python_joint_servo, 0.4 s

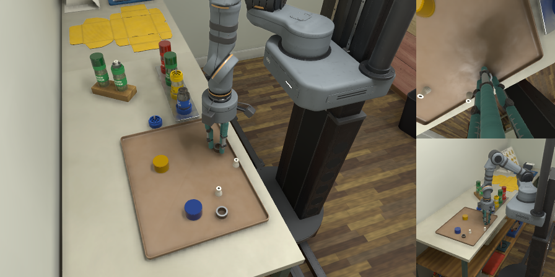R joints 63 -107 50 125 -2 6 33, 345 66 27, 0 0 -100, 18 -98 0, 30. Torso joints 815. Base. Camera 588 718 766, -21 -67 -71, -95 31 0
arm.servo_j([1.091, -1.861, 0.867, 2.186, -0.034, 0.110, 0.569])
arm.gripper.move(0.030)
torso.move(0.815)
base.move(0.000, 0.000, 0.000)

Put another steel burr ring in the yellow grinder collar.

arm.servo_j([1.087, -1.858, 0.837, 2.199, -0.038, 0.129, 0.565])
arm.gripper.move(0.000)
